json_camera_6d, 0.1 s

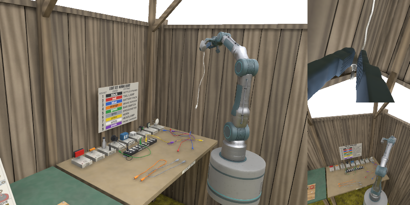R 434 -455 1907, -26 2 97, -97 2 -26, 10. Base. Camera 1619, 5 -97 -23
{"arm": {"position": [0.434, -0.455, 1.907], "rotation": [0.021, 1.000, -0.015, -0.966, 0.017, -0.257], "gripper": 0.010}, "base": [0.000, 0.000, 0.000]}

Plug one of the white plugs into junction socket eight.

{"arm": {"position": [0.434, -0.455, 1.907], "rotation": [0.021, 1.000, -0.015, -0.966, 0.017, -0.257], "gripper": 0.006}, "base": [0.000, 0.000, 0.000]}
